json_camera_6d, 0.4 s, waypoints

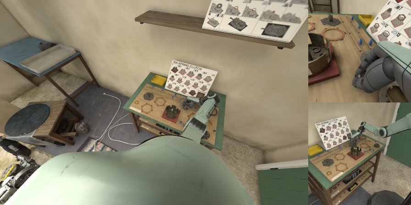R 288 46 959, -36 69 63, -39 -72 56, 2, tips 20 41 149, 21 72 151, 8 53 86, -13 49 76. Base. Camera 834, 0 -59 -81
{"arm": {"position": [0.288, 0.046, 0.959], "rotation": [-0.844, 0.043, -0.535, -0.395, -0.725, 0.564], "gripper": 0.002, "thumb": [0.020, 0.041, 0.149], "index": [0.021, 0.072, 0.151], "middle": [0.008, 0.053, 0.086], "ring": [-0.013, 0.049, 0.076]}, "base": [0.000, 0.000, 0.000]}

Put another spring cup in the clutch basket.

{"arm": {"position": [0.288, 0.042, 0.953], "rotation": [-0.844, 0.042, -0.535, -0.394, -0.725, 0.565], "gripper": 0.000, "thumb": [0.020, 0.050, 0.147], "index": [0.022, 0.063, 0.149], "middle": [0.008, 0.053, 0.081], "ring": [-0.013, 0.049, 0.072]}, "base": [0.000, 0.000, 0.000]}
